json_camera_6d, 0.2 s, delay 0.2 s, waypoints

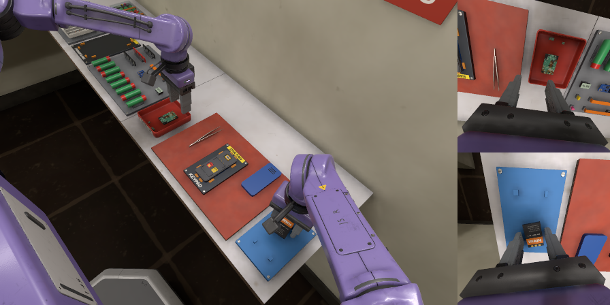R 133 167 629, -7 60 80, -79 -52 32, 44. L -141 -145 776, -6 60 80, -64 -64 43, 50. Base. Camera 1406, 6 -60 -80
{"right": {"position": [0.133, 0.167, 0.629], "rotation": [-0.604, 0.610, -0.513, -0.794, -0.515, 0.322], "gripper": 0.044}, "left": {"position": [-0.141, -0.145, 0.776], "rotation": [-0.767, 0.485, -0.420, -0.639, -0.638, 0.430], "gripper": 0.050}, "base": [0.000, 0.000, 0.000]}

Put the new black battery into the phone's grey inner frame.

{"right": {"position": [0.133, 0.168, 0.629], "rotation": [-0.604, 0.611, -0.512, -0.794, -0.515, 0.322], "gripper": 0.027}, "left": {"position": [-0.141, -0.145, 0.776], "rotation": [-0.761, 0.492, -0.422, -0.646, -0.630, 0.430], "gripper": 0.050}, "base": [0.000, 0.000, 0.000]}
